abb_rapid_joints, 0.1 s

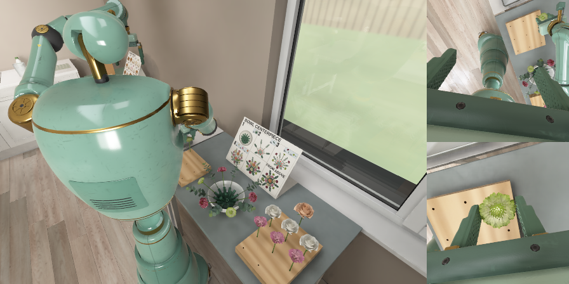R joints 42 11 -44 49 63 -79 10, 536 -159 983, 15 15 -98, 56 -83 -4, 48. L joints 123 11 -104 64 163 -121 93, 486 69 1493, 0 0 -100, 0 -100 0, 110. Torso joints 605. Base. Camera -597 -294 1816, 79 -1 -61, -4 -100 -3
T_ROB_R: MoveAbsJ [41.9,11.3,-44.0,48.7,62.8,-79.5,10.3], vmax, fine, tool0;
T_ROB_R: g_MoveTo 48.3;
T_ROB_L: MoveAbsJ [122.5,11.2,-103.6,64.1,163.0,-121.5,93.2], vmax, fine, tool0;
T_ROB_L: g_MoveTo 110.0;
Set_torso [604.8];
Set_base [0.0,0.0,0.0];

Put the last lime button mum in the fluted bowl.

T_ROB_R: MoveAbsJ [41.1,14.1,-42.8,57.6,65.3,-86.5,15.8], vmax, fine, tool0;
T_ROB_R: g_MoveTo 38.8;
T_ROB_L: MoveAbsJ [122.6,11.2,-103.6,64.3,163.0,-121.4,93.2], vmax, fine, tool0;
